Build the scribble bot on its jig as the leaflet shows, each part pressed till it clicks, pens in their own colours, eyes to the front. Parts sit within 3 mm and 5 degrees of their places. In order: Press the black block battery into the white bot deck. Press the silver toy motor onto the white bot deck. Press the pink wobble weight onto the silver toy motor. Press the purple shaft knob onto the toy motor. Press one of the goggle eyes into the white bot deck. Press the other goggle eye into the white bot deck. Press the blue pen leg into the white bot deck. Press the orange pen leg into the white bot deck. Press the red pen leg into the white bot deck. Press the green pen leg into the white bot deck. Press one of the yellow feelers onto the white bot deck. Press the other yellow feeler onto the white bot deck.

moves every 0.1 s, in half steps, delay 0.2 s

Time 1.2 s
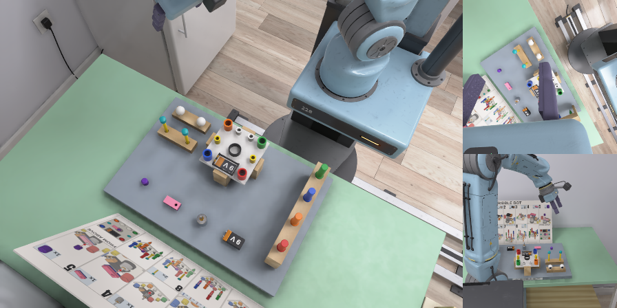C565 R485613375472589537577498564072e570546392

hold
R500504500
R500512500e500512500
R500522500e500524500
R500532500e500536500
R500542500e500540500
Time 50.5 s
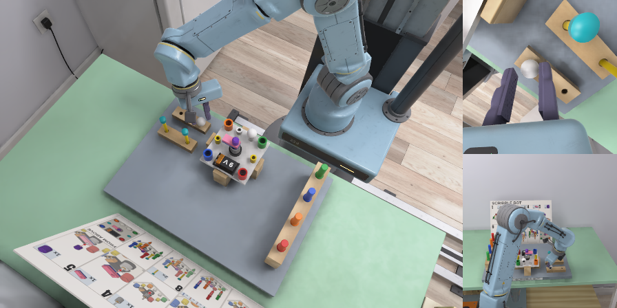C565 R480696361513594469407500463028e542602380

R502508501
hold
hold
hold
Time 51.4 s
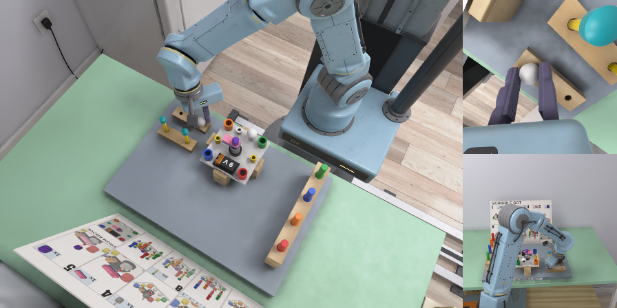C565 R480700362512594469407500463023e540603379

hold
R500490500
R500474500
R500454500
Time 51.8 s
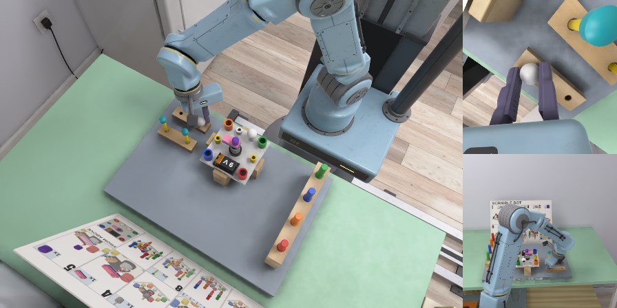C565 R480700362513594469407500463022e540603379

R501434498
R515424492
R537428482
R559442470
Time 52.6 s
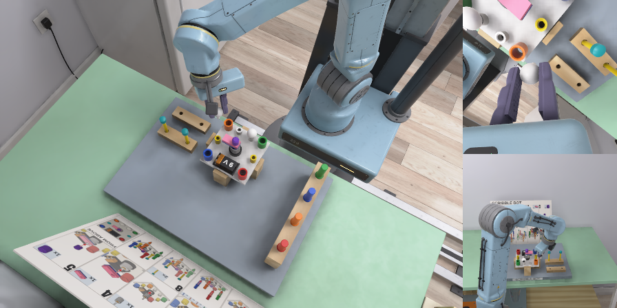C565 R494677355512594469407500463022e559596387

R534516483
R515518492
hold
hold
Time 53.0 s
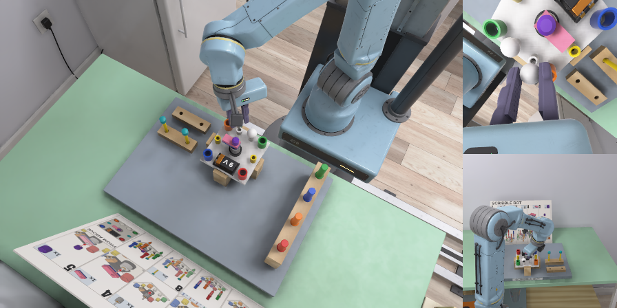C565 R504678350512594469407500463022e568595391

hold
R500508500
R500516500
R500518500
R500516500
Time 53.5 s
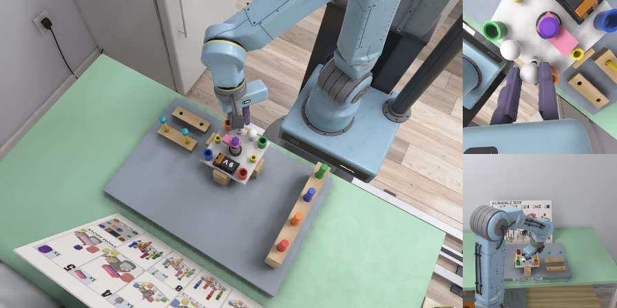C565 R505680350513594469407500463022e567595391

R502518501
R500520500
R500518500
R500518500
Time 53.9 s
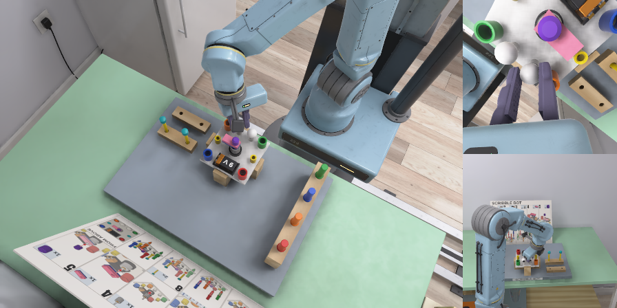C565 R505684350512594469407500463022e566595390

hold
hold
R500510500
R500504500
hold
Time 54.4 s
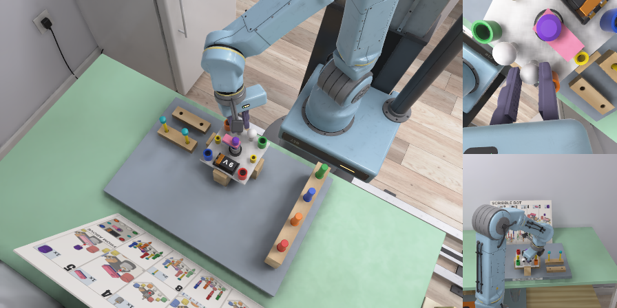C565 R505685350513594468407500463022e565595389

hold
R500502500502500501510
R500502500502500501506
hold
hold
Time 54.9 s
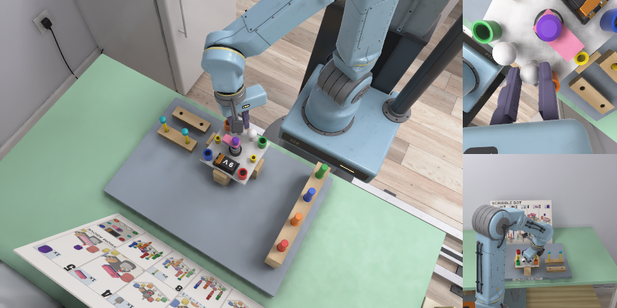C565 R505685350513594469407500463022e565595389

hold
R500496500
R501488498
R501472498
R503454497
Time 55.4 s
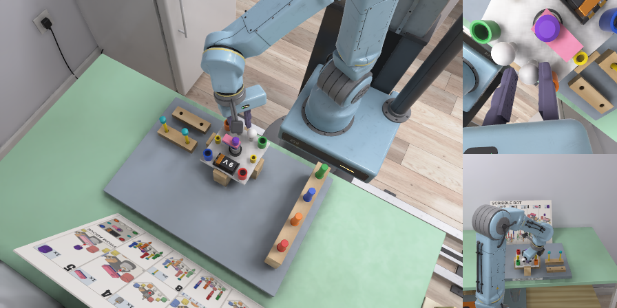C565 R505684350512594469407500463028e565595389

R516440482500506500500
R533434460500514500500
R552452439502522501500
R565476424502528501500
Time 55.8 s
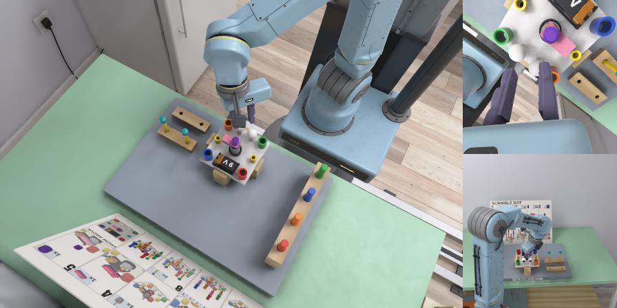C565 R507674347511594469406500466028e570594392

R571486417500530500500
R571486417499530502500
R571488417499530502500
R571488417498530499500
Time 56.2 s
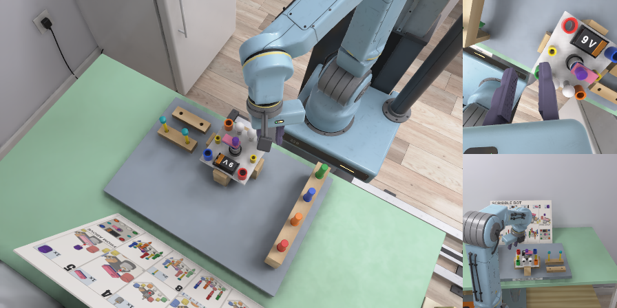C565 R521668331504595468401500487028e578594397

R568490421498528499500
R562494427498526499500
R544504446498518499500
R526512468498510499500
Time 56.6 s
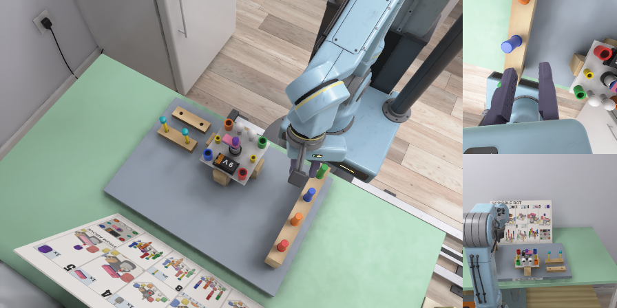C565 R535665315498595468400500506028e580594397

R510510486500506500500
R503504497
hold
hold
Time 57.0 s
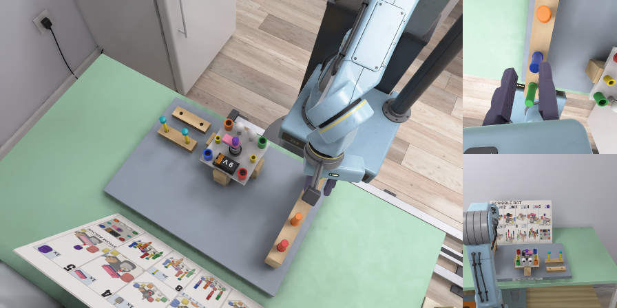C565 R542667307495595468401500516028e579594394

R500518500498500499493
R500536500
R500544500
R500542500
R502534501
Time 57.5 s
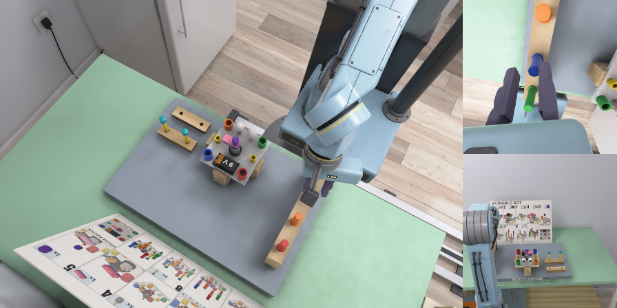C565 R542671307495594468401500516021e578594393

R504522499
R504510499
R500504500
hold
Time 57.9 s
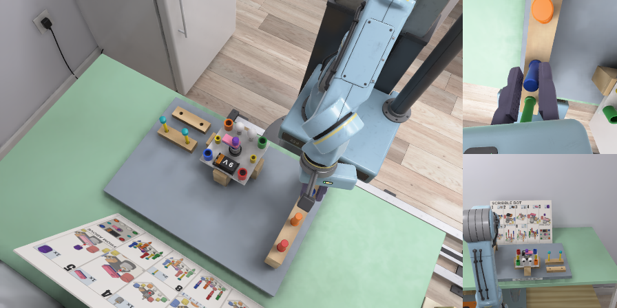C565 R543678307495594468401500516021e577594390

hold
R500500500500500500479
hold
hold
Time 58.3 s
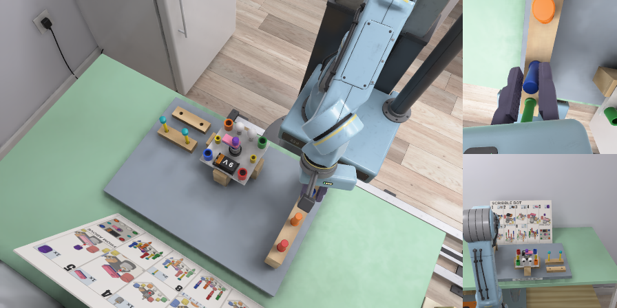C565 R543679307495594467401500516021e577594390

hold
hold
hold
R500496500
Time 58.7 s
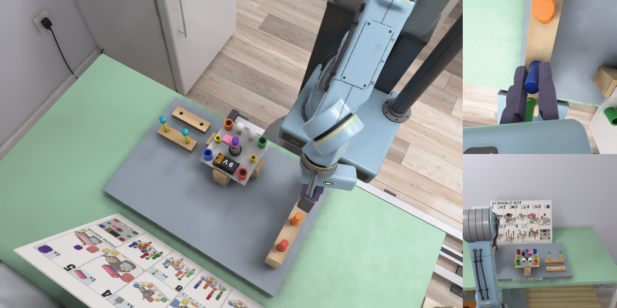C565 R543679307495594467401500516014e577594390

R500482500
R500462500
R500436500
R500416500
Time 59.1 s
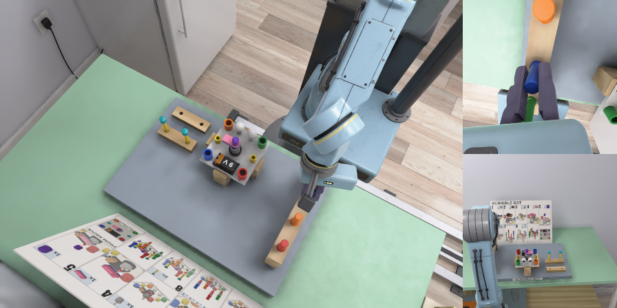C565 R543677307495594467401500516013e577594391

R500404500
R498400499
R498400499
R495404503
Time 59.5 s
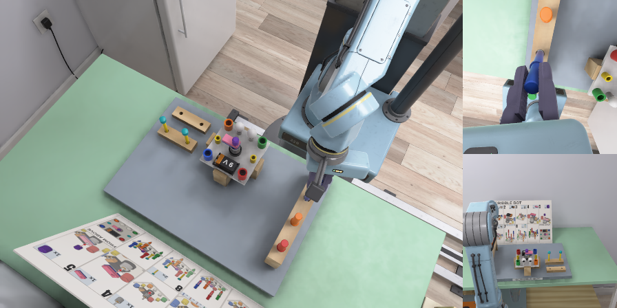C565 R543660307495594467401500516013e580594396

R473430513
R448460526
R427496534
R416518541
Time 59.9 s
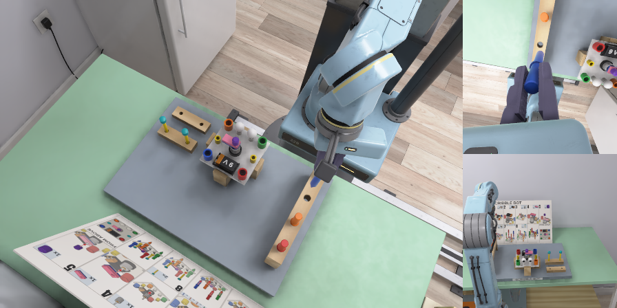C565 R540640308495594467401500516013e581594397

R410530541502500501500
R411530544
R412530542
R414528542
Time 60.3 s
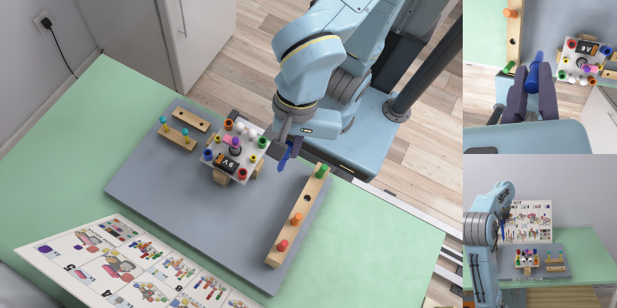C565 R523642316495594468401500516013e578594396

R412528542
R412530542
R419530540
R429530535
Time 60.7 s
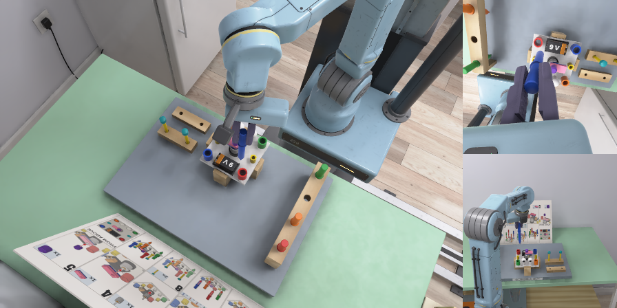C565 R506647324495595468401500516013e572594391

R451528525
R473526515
R490514505
R498504501
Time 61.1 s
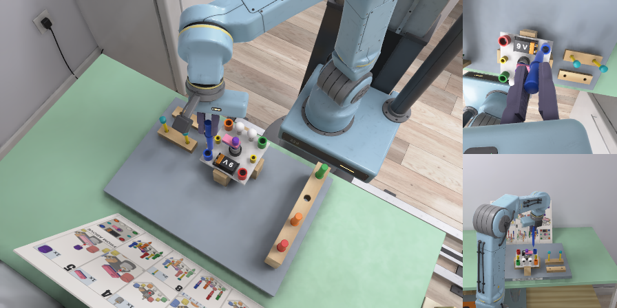C565 R489654333495595468401500516013e563596386

hold
hold
R501514498
R501530498
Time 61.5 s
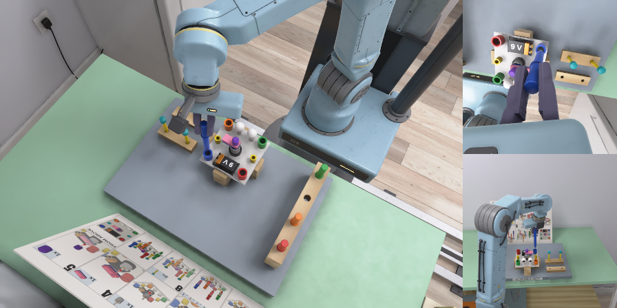C565 R487657334495595468401500516013e562596386

R501538498
R502540501
R502546501
R500552500
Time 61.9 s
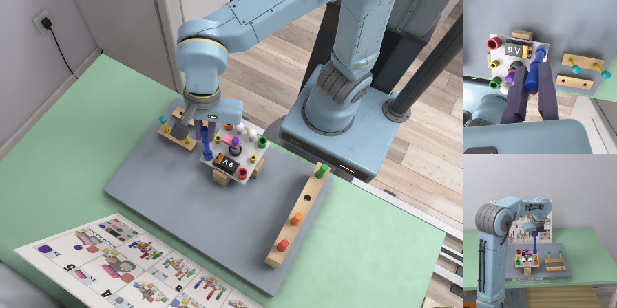C565 R487663333495595468401500516013e562596385

R500556500
R500552500
R500540500
R500528500
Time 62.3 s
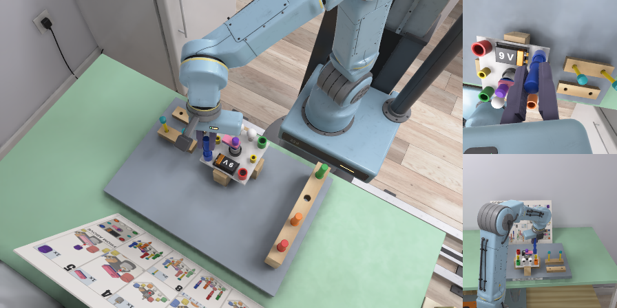C565 R487673333494595468401500516013e559597383

R502520501
R500518500
R500518500
hold
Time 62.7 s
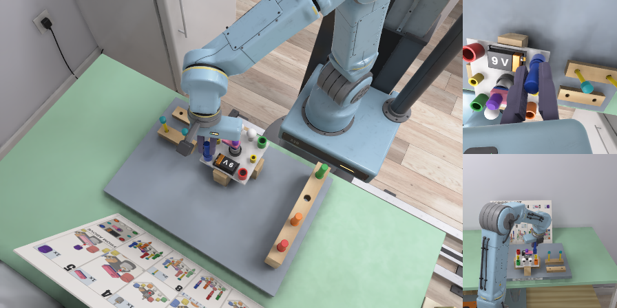C565 R487679333494594467401500516013e557597382

R502508499
R503500499
hold
hold
R502500501500500500510
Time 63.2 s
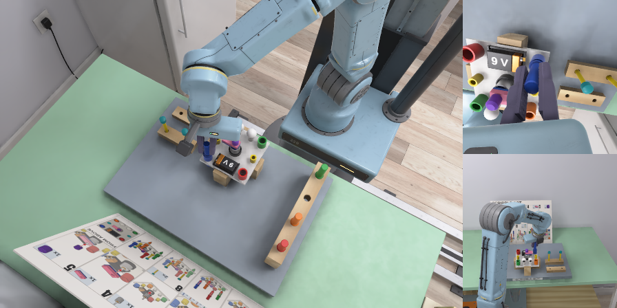C565 R487679333494594468401500516013e557597382

R502500501500500500508
hold
hold
R502498499
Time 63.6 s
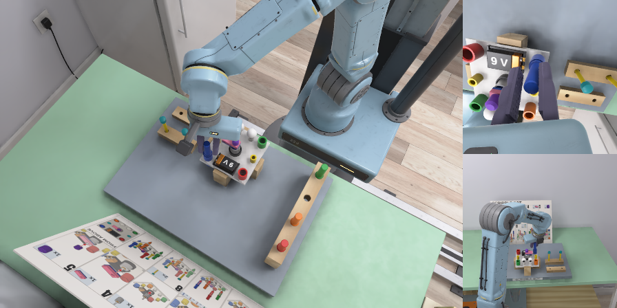C565 R487679334494594467401500516022e557597382

R501494498
R498488499
R498472499
R500452500
R503426499
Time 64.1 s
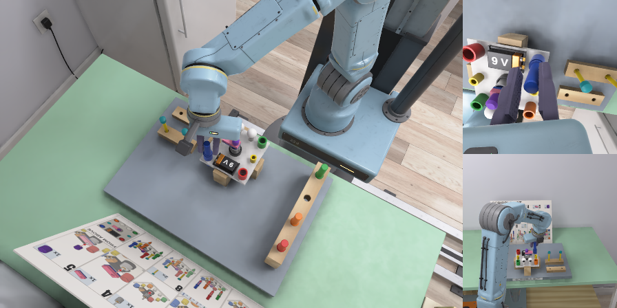C565 R487679333494594468401500516021e558597382

R509412492
R537430469
R565462447
R579492432
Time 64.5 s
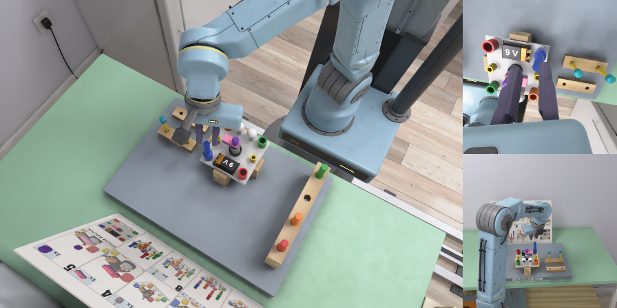C565 R487666333494594467401500516021e562596385

R583506429498502499500
R583512427
R584512430
R587514428
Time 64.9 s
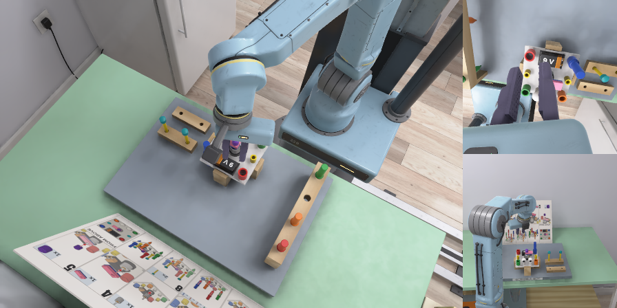C565 R503660319494594467401500517021e569595387

R583512429
R579514432497500501500
R573516439498502501500
R553520456
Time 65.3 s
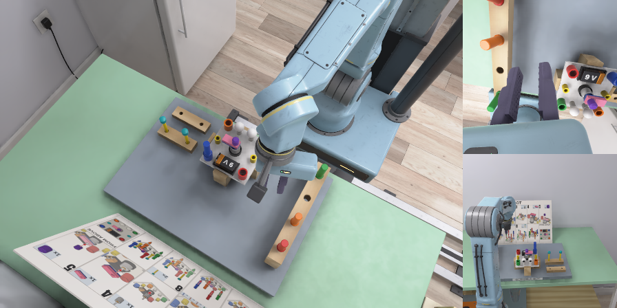C565 R522662304494594467401500517021e571595386

R529522473
R514514490
hold
R500500500
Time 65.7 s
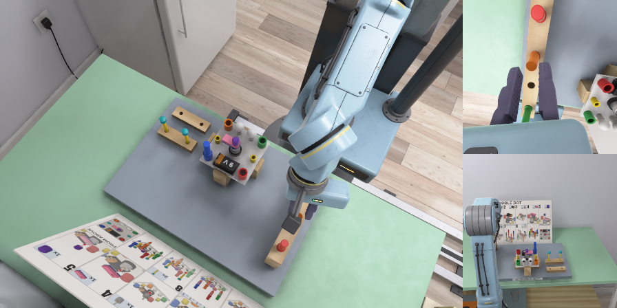C565 R534667294493594466402499518021e572595382

hold
R498504499
R498518499
R498532501
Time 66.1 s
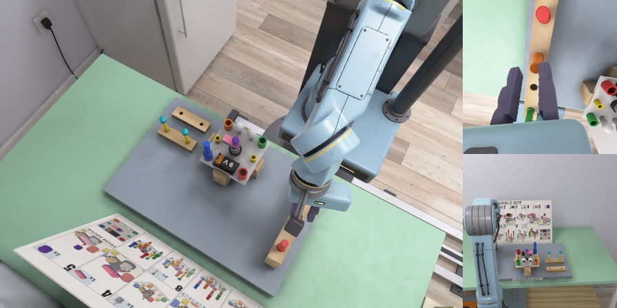C565 R534667294493594466402500518021e572595382

R499542502
R502544501
R502534499
R504522499
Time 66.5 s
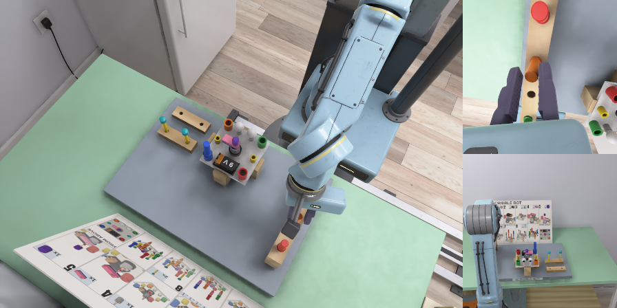C565 R534674294493594466402500518021e571596380

hold
hold
R500500500
hold
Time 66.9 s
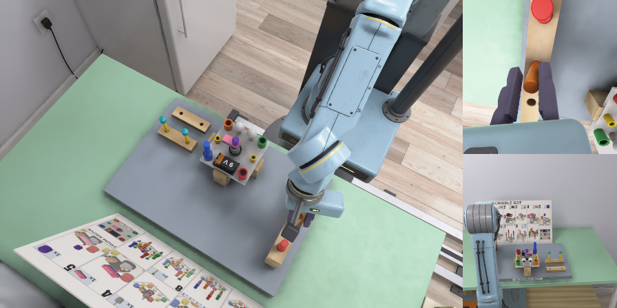C565 R535678294493594466402500518021e570596378

R500500500500500500479
hold
hold
hold
hold
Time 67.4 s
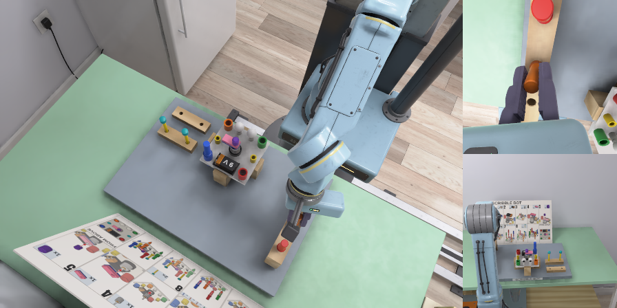C565 R535678294493594466402500518015e570596378

hold
R498498499
R498482499
R500460500
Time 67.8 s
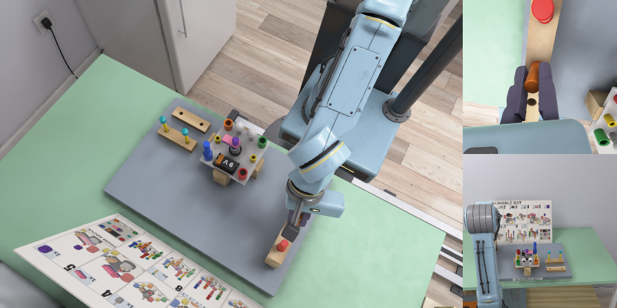C565 R535678294494594466402500518013e570596378

R499434502
R499414502
R498404499
R498400499
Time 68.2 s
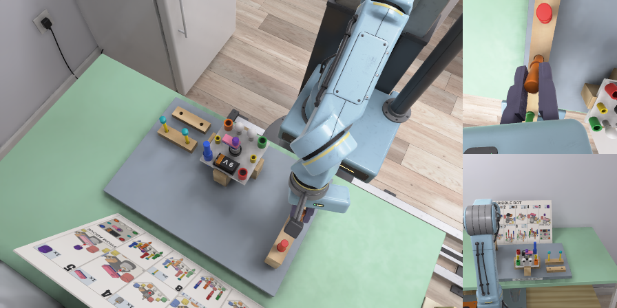C565 R535668294494594466402500518013e571595381

R500398500
R498400506
R487410523
R471428546
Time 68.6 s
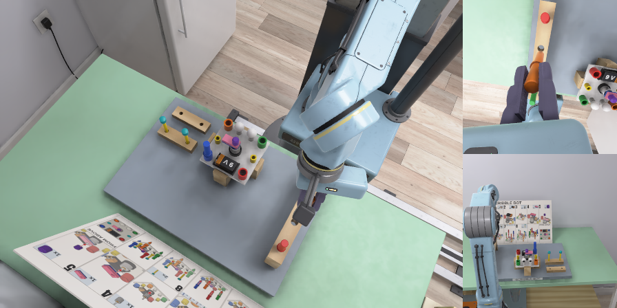C565 R535646294493594466402500518013e573595385

R459466565
R452502580
R451524585
R451530585
